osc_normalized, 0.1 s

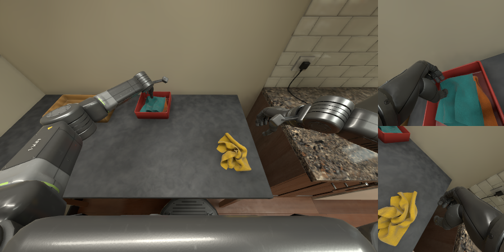R 375 -303 172, 0 0 -100, 99 14 0, 32, tips 15 24 124, 21 70 126, 4 70 126, -13 71 122, -27 73 109. L 698 234 89, 16 6 -98, -93 -32 -17, 26, tips 15 -26 124, 21 -67 126, 4 -67 125, -12 -67 121, -28 -69 110. Base. Head 0 53. Camera 68 -1 593, 60 0 -80, 0 -100 0

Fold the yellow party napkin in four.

[0.000, 0.000, 0.000, 0.000, 0.000, 0.000, 0.34, 0.000, 0.000, 0.000, 0.000, 0.000, 0.000, 0.000, 0.000, 0.000, 0.000, 0.000, 0.000, 0.000, 0.000, 0.000, -0.019, 0.002, 0.028, -0.007, -0.001, -0.014, 0.46, 0.000, 0.000, 0.000, 0.000, 0.000, 0.000, 0.000, 0.000, 0.000, 0.000, 0.000, 0.000, 0.000, 0.000, 0.000, 0.000, 0.000, 0.000, 0.000, 0.000]
